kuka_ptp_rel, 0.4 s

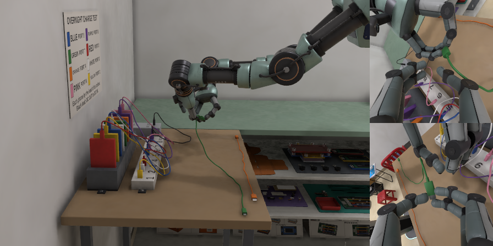R joints 36 -8 50 40 -86 27, 588 3 1004, -4 71 -70, 90 -28 -34, 6, tips 0 -13 130, 12 13 132, -12 7 129. L joints 42 -4 46 43 -84 -54, 636 32 1035, 5 -72 -69, -58 54 -61, 20, tips 0 19 146, 12 -18 147, -12 -18 147. Torso joints 909. Base. Camera 324 1416 1398, 22 -94 -27, -97 -23 1

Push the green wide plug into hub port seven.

R: PTP_REL {A1 0.06, A2 0.02, A3 -0.13, A4 0.03, A5 0.04, A6 -0.05}
R: GRIP(0.0)
L: PTP_REL {A1 -4.81, A2 2.96, A3 0.59, A4 13.25, A5 0.89, A6 -3.37}
L: GRIP(19.7)
